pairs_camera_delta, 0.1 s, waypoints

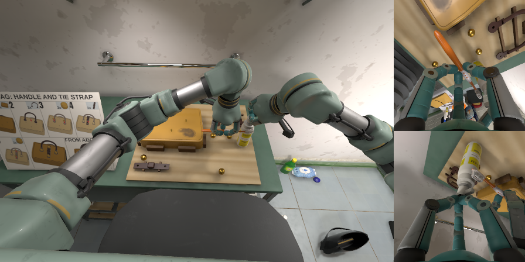R 197 -59 598, -13 7 99, -99 6 -13, 0, tips 0 -9 146, 5 3 146, -7 3 147. L 95 -1 613, 4 56 83, 3 -83 56, 9, tips 0 16 147, 8 -7 145, -9 -7 145. Base. Head 3 51. Camera 622, 0 -62 -78

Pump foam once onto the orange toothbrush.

R: position x=+0 y=+9 z=+10 rotation rx=-0.2 ry=+0.4 rz=-0.5 grip=+1 thumb thumb_x=+0 thumb_y=+3 thumb_z=-2 index index_x=-2 index_y=-3 index_z=-1 middle middle_x=+6 middle_y=-3 middle_z=-3 | L: position x=+0 y=+0 z=+1 rotation rx=-0.2 ry=-0.3 rz=+0.0 grip=-9 thumb thumb_x=+0 thumb_y=-9 thumb_z=-4 index index_x=-3 index_y=+6 index_z=-3 middle middle_x=+5 middle_y=+6 middle_z=-3 | base forward=+1 left=+1 turn_left=+0.0 | head pan=-0.4 tilt=-0.1
